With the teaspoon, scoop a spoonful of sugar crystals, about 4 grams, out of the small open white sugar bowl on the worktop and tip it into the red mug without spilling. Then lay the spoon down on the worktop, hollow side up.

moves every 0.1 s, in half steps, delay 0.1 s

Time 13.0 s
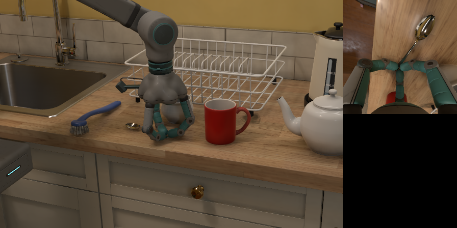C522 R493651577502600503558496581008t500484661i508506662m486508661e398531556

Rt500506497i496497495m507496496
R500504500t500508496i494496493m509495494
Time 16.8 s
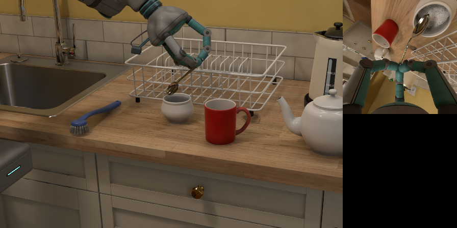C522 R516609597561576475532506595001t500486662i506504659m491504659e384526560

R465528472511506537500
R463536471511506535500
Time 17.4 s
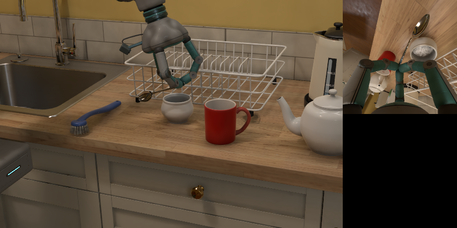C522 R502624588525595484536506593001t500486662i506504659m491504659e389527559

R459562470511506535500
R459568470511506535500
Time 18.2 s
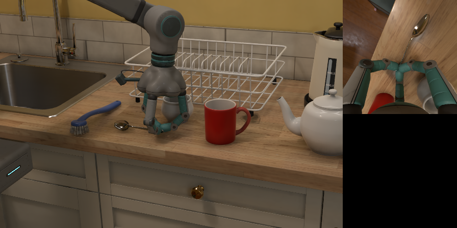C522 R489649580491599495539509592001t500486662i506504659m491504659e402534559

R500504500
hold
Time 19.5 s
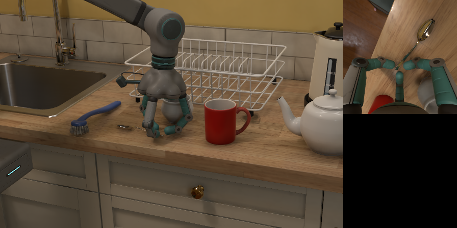C522 R489650580491599494539509592025t500476661i519511660m481510660e402534559

R500496500
R500488500m500501500
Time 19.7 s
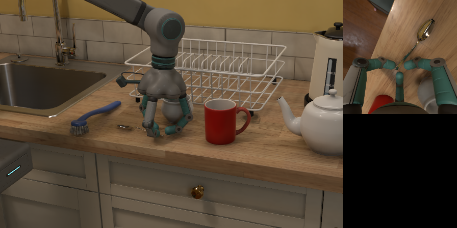C522 R489650580491599494539509592025t500477661i519511661m481511660e402534559

R500480500
R501478498504500495500
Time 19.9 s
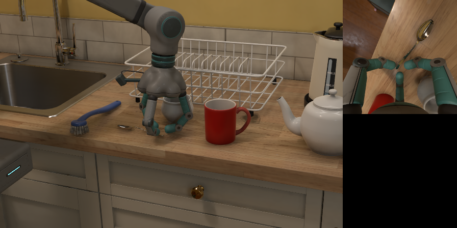C522 R489647580491599494539508592026t500477661i520511661m481511661e401533559

R499484497510500489500
R501490498513498485500
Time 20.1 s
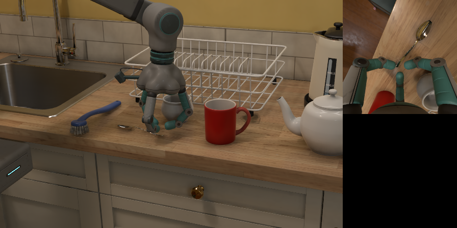C522 R489646580495600498539504592026t500477661i520511661m481511661e398531557

R501498498510498489500
R499502497506500494500
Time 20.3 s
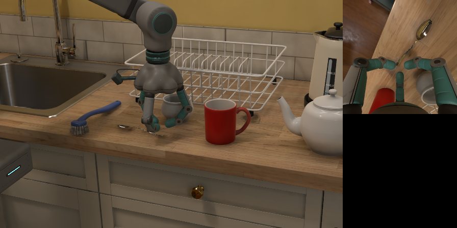C522 R490645580500600502538498592026t500477661i520511661m481511661e395530556

hold
hold
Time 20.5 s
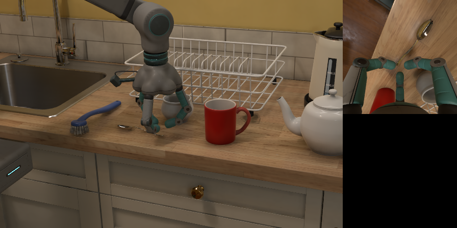C522 R489646580501600503538496592026t500477661i520511661m481511661e395529555

hold
R503508505500502500500
R501518509500504500500
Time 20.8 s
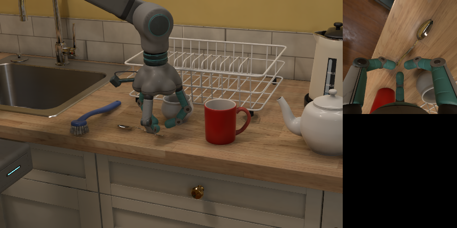C522 R490646580501600503539496592026t500477661i520511661m481511661e395530555

R500520506
R499516502
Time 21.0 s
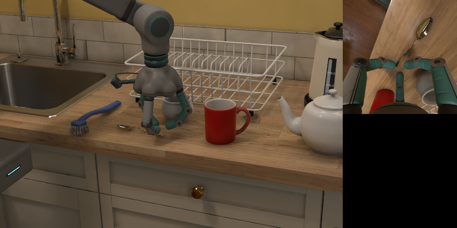C522 R490648581501600503540497592026t500477661i520511661m481511661e396530556

R500514500
R500510500
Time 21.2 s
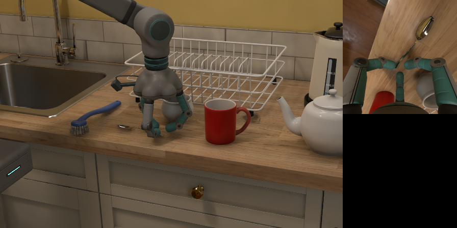C522 R490650581501600503540497592026t500477661i520511661m481511661e397531556

hold
hold
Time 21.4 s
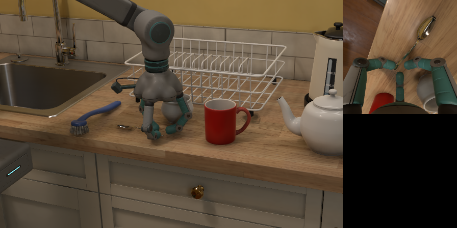C522 R490651581501600503540497592026t500477660i520511661m481511661e397531556

Rt500505500i496498500m504498500
hold
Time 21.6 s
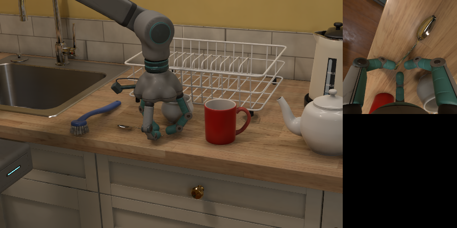C522 R490651581501600503540497592024t500479661i519511661m481511661e397531556

Rt500504500i496498500m504497500
Rt500504500i496497500m504497500
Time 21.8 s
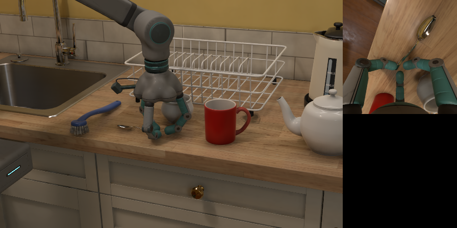C522 R490651581501600503540497592017t500482660i516509661m484509661e397531556

Rt500504500i496497500m504497500
Rt500504500i496497500m504498500
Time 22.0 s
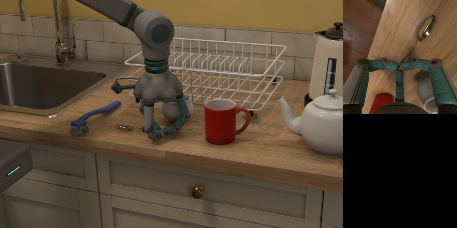C522 R490651581501600503540496592012t500485661i514508661m487508661e397531556

Rt500500499i499500499m501500499
R500500500t500502498i497498497m503498497
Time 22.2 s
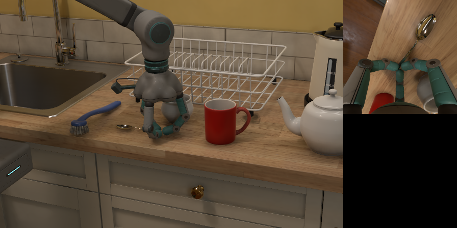C522 R490651581501600503540497592009t500485661i513507661m488507661e397531556

Ri496498497m504498497
R500502500t500503499m503498498
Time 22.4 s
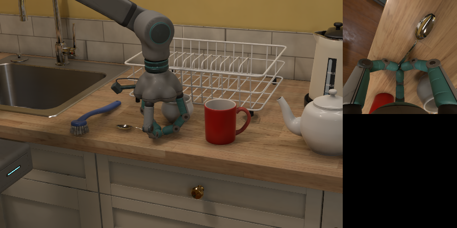C522 R490651581501600503540497592009t500485660i512507660m488507660e397531556

Rm503498498
hold
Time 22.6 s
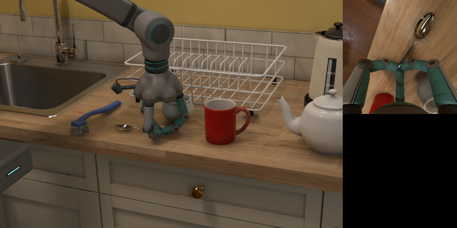C522 R490651581501600503540497592008t500485660i511507660m489507660e397531556

hold
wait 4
R500494500
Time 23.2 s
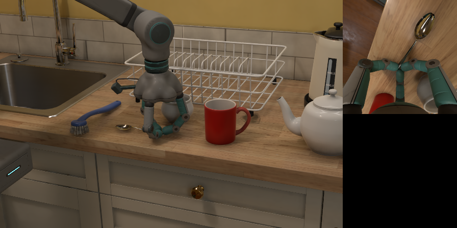C522 R490651581501600503540497592008t500486660i511507660m489507660e397531556

R500488500
R500482500
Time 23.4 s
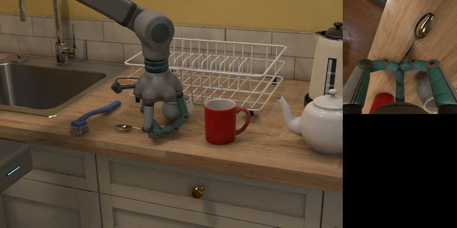C522 R490650581501600503540497592008t500486661i511507660m489507660e396531556

R500480500
R500486500
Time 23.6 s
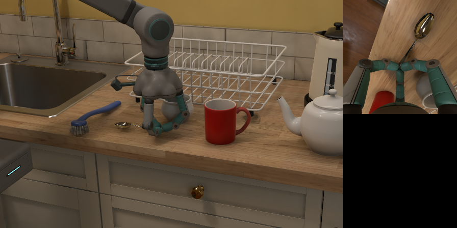C522 R490648581501600503540496592008t500486661i511507660m489507660e396530556

hold
hold
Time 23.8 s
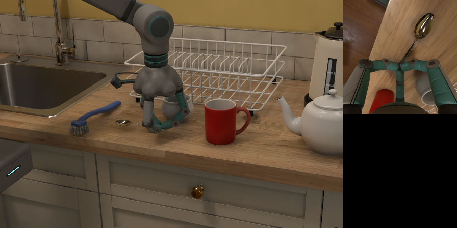C522 R490647581501600503540496592008t500486661i511507660m489507660e395530556

R500492500
R502480501
R509458505497502495500
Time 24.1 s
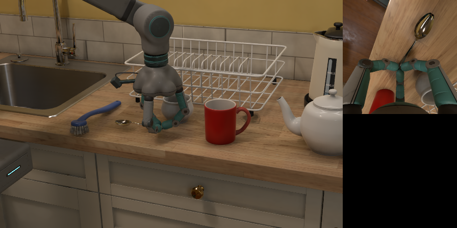C522 R490646581501600503540497592008t500486661i511507660m489507660e395529556

R520438511494502487500
R532428519488502479500
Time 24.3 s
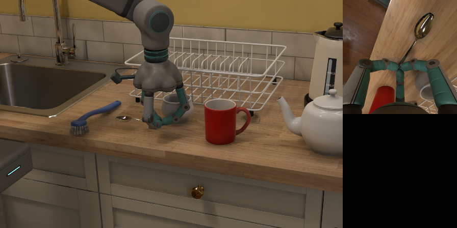C522 R491641582504600502541497591008t500486661i511507660m489507660e392528555

R539432521484504473500
R542436525483504469500
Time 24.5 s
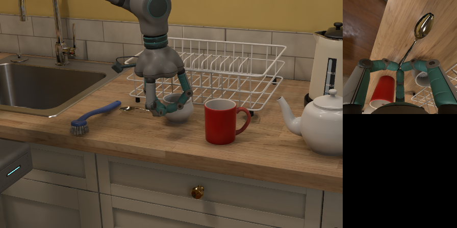C522 R495633584513599497541498591008t500486661i511507660m489507660e389527556

R544440525482504467500
R544444525481504468500
